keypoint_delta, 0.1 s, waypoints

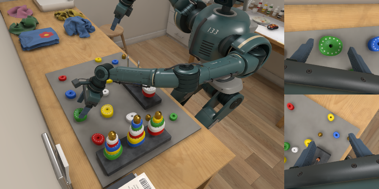R -108 441 979, -40 91 9, 22 0 98, 77. L -223 635 568, -53 84 -14, -29 -1 96, 81. Base. Camera 700, 4 69 72, 100 -6 0

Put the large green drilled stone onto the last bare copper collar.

R484503520500501504503499503 L497503500499501499501501499 B500501500
